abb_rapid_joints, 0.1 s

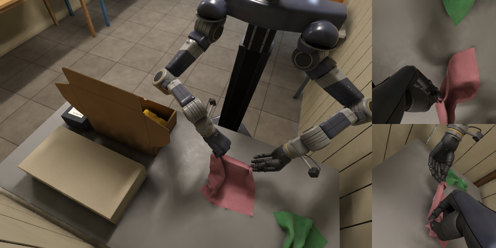R joints 21 57 -62 82 75 -79 -38, 487 12 900, 0 0 -100, 8 100 0, 0, tips 10 44 121, 17 52 124, 6 45 62, -10 43 56, -22 42 51. L joints 67 66 -89 101 82 -70 147, 489 171 895, 41 -82 -40, 18 -36 92, 0, tips 12 -49 122, 22 -50 126, 3 -52 128, -13 -47 122, -28 -49 109. Torso joints 549. Base. Camera 918 31 1642, -55 -21 -81, -40 91 4
T_ROB_R: MoveAbsJ [21.1,57.5,-61.6,81.9,74.5,-79.2,-37.9], vmax, fine, tool0;
T_ROB_R: g_MoveTo 0.0;
T_ROB_R: Set_thumb [9.8,44.0,121.4];
T_ROB_R: Set_index [17.3,52.1,124.0];
T_ROB_R: Set_middle [6.4,45.0,62.3];
T_ROB_R: Set_ring [-10.0,43.3,55.8];
T_ROB_R: Set_little [-21.9,41.9,50.9];
T_ROB_L: MoveAbsJ [67.2,66.1,-89.2,101.4,82.0,-69.8,147.5], vmax, fine, tool0;
T_ROB_L: g_MoveTo 0.0;
T_ROB_L: Set_thumb [11.6,-49.1,122.1];
T_ROB_L: Set_index [21.6,-50.3,125.7];
T_ROB_L: Set_middle [2.8,-52.3,128.4];
T_ROB_L: Set_ring [-12.6,-47.1,121.9];
T_ROB_L: Set_little [-27.9,-49.1,109.3];
Set_torso [548.8];
Set_base [0.0,0.0,0.0];

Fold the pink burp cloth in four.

T_ROB_R: MoveAbsJ [23.3,54.4,-63.2,85.7,72.5,-78.9,-36.9], vmax, fine, tool0;
T_ROB_R: Set_thumb [19.4,71.9,106.5];
T_ROB_R: Set_index [23.5,22.8,106.2];
T_ROB_R: Set_middle [6.4,45.0,62.8];
T_ROB_R: Set_ring [-10.2,43.6,55.6];
T_ROB_R: Set_little [-21.5,41.8,51.1];
T_ROB_L: MoveAbsJ [68.7,65.6,-91.0,103.8,80.6,-70.4,147.4], vmax, fine, tool0;
T_ROB_L: Set_thumb [19.3,-78.1,104.9];
T_ROB_L: Set_index [18.8,-28.6,115.8];
T_ROB_L: Set_middle [5.3,-37.0,119.8];
T_ROB_L: Set_ring [-12.6,-47.3,121.7];
T_ROB_L: Set_little [-27.9,-49.9,109.3];
